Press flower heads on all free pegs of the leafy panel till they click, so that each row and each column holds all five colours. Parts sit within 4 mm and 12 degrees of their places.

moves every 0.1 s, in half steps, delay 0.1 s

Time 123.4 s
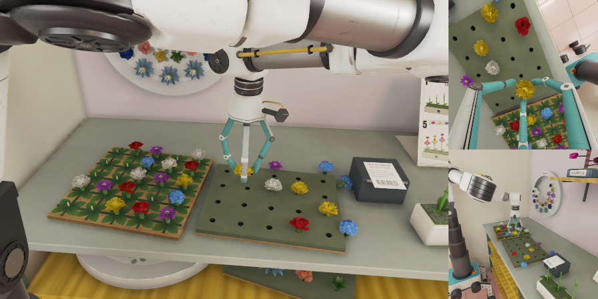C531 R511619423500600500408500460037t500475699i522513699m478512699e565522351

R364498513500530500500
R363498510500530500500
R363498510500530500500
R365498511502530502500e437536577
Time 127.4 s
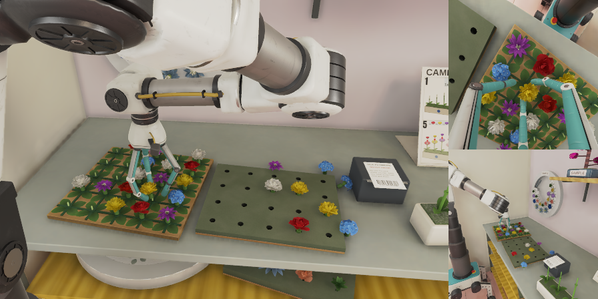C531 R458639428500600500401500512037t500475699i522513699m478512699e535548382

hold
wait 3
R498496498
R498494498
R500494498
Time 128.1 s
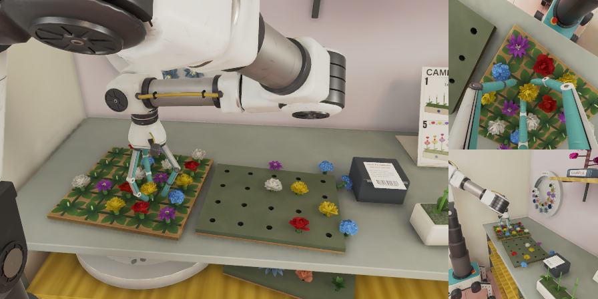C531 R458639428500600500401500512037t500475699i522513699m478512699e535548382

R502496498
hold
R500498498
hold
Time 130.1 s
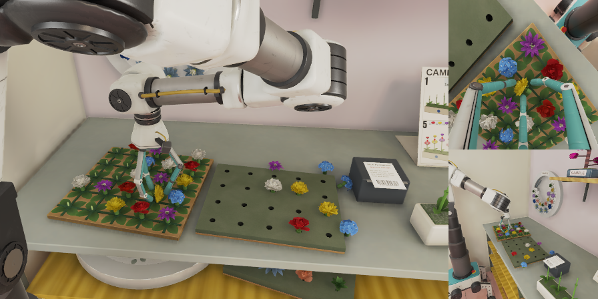C531 R459640430500600500401500487037t500475699i522513699m478512699e535546383

R498498498500498500500
Rt500502500i498499500m502499500
Ri497498499m504498499
Ri499499500m501500500
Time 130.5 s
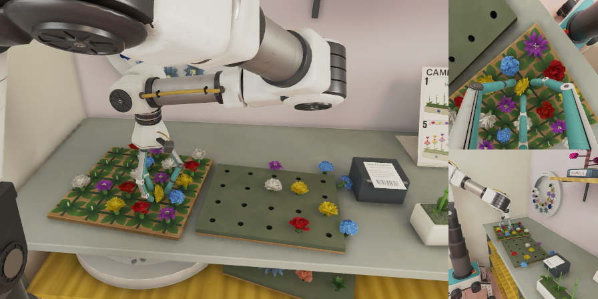C531 R459640430499600500401499483035t500476699i521512699m479512699e535546384

Rt500502499i497498499m503498499
Rt500502501i499499501m500500501
Rt500502500i498499500m502499500
Rm502499500
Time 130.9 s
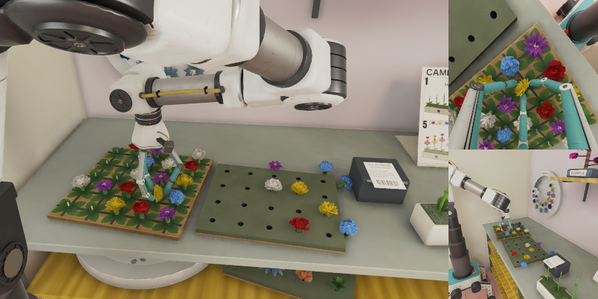C531 R459640430499600500401499483031t500478700i519511699m482511699e535546384

Rt500503499i496498499m504498499
hold
hold
Ri498497499
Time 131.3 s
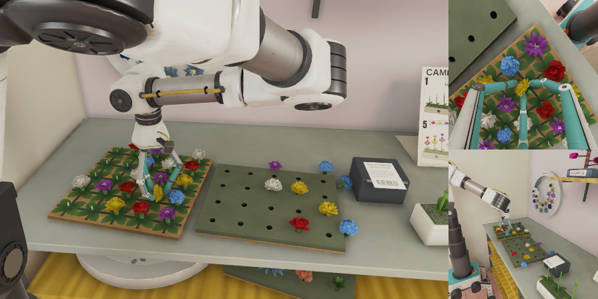C531 R459640430499600500401499483026t500479699i517511699m485509698e535546384

Rt500503499
hold
hold
hold
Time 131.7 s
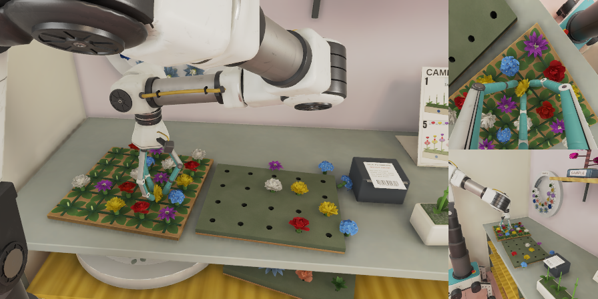C531 R459640430499600500401499483026t500480699i518511699m485509698e535546384

R498496500
R498494500
R498492500
R496490497
R498488498
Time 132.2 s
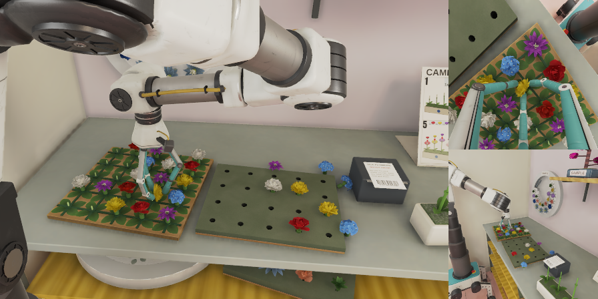C531 R459639430499600500401499483026t500480699i518511699m485509698e535545384

hold
hold
hold
R498490498t500502500i497497499m501499500
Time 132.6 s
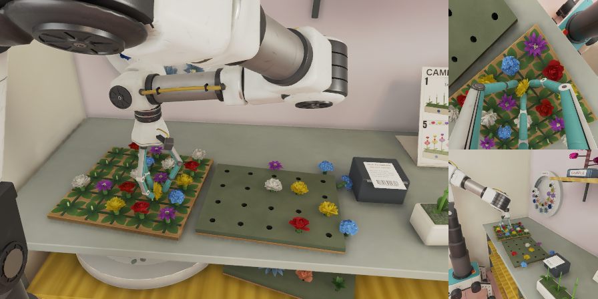C531 R459638430499600500401499483025t500480699i518510699m485509698e535545384

R496482497502496498500
R496468497505484497500i496497499
R496458497507470493500m501499500
R505446495508460491500t500503499
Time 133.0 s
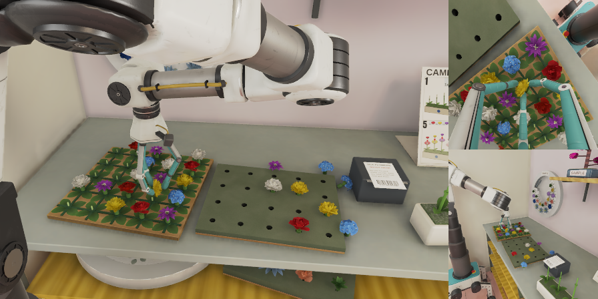C531 R459635430500600501403501478025t500480699i517510699m486508698e536544384

R515440492508456491500
R545446485508454491500
R573460477508454491500
R592476470508454491500
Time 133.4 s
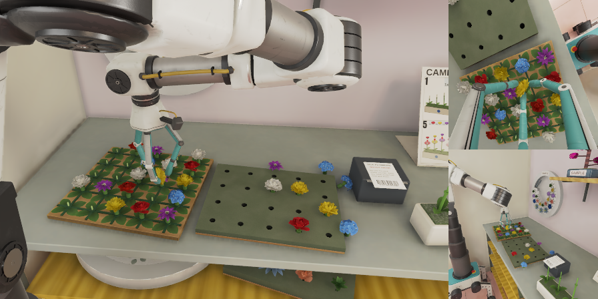C531 R464625429505600507412508452024t500481699i517510699m486508699e539538384

R598488469508454491500
R600494469508454491500e572458418
R600498469509456491500e569458412
R600504469509456491500
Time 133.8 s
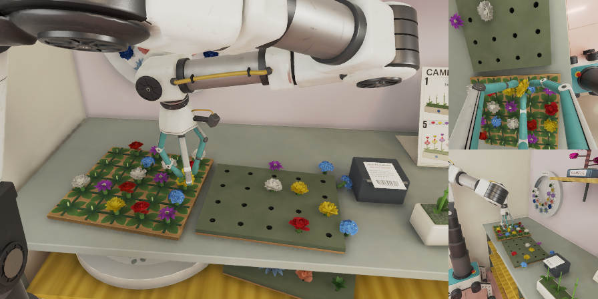C531 R482623424507599514430515430024t500481699i517510699m486508699e552531372

R598512469509456491500
R590532472508454489500t500502500i497497499m502499499
R577550476508454489500
R552560482509454491500
